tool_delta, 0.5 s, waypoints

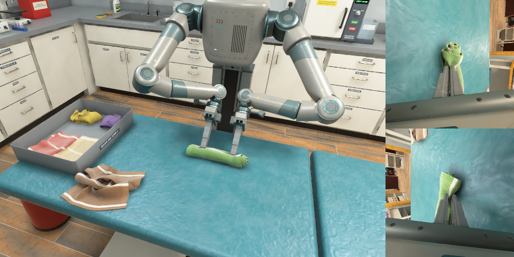R 67 691 887, -23 67 -71, 20 75 63, 9. L 194 691 842, -24 67 -70, -22 -74 -64, 5. Base. Camera 724, 1 56 83, 100 -3 0

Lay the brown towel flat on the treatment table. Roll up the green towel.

R500502500497500500498 L500499498502501499501 B500500500
